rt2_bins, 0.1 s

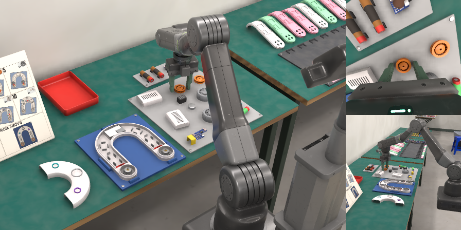R 650 -253 14, 0 0 -100, -34 -94 0, 54. Base. Camera -643 893 1259, 59 -51 -62, -62 -78 6

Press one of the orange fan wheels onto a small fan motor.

0 128 128 127 128 128 128 172 128 128 128
